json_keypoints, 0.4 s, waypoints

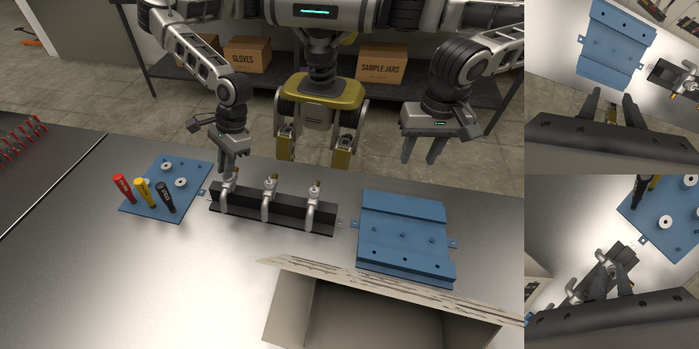R 498 -98 988, 27 -14 -95, -47 -88 0, 16. L 378 313 1057, 0 0 -100, 29 -96 0, 40. Base. Camera 896 223 1498, -60 -33 -73, -40 91 -8
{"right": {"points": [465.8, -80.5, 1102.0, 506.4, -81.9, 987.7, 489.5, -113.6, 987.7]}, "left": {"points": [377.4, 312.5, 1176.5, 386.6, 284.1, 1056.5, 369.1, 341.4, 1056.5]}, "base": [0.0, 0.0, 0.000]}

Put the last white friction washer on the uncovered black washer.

{"right": {"points": [465.6, -80.4, 1099.5, 502.6, -88.7, 985.2, 493.0, -106.7, 985.2]}, "left": {"points": [377.6, 313.1, 1176.5, 386.6, 284.1, 1056.6, 369.1, 341.4, 1056.4]}, "base": [-0.4, 0.0, 0.000]}
